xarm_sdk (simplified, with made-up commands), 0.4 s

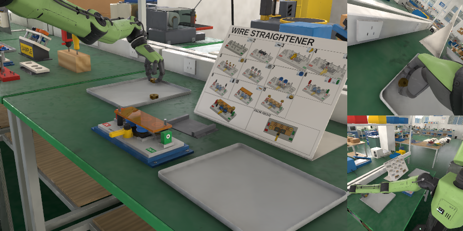R 367 -692 22, 1 0 -100, -83 -56 -1, 22, tips 15 26 124, 24 63 126, 7 65 125, -10 40 63. Base. Camera -1037 -208 423, 87 -35 -35, -37 -93 1
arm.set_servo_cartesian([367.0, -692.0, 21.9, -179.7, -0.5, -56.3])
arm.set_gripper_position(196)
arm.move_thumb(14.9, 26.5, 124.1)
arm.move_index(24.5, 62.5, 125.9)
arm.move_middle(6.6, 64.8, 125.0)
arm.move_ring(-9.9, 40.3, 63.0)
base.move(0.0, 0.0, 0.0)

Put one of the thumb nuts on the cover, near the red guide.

arm.set_servo_cartesian([366.8, -692.1, 23.8, -179.7, -0.5, -56.3])
arm.set_gripper_position(63)
arm.move_thumb(16.0, 38.8, 120.8)
arm.move_index(23.0, 55.3, 123.6)
arm.move_middle(6.4, 58.5, 123.3)
arm.move_ring(-9.9, 40.4, 58.9)
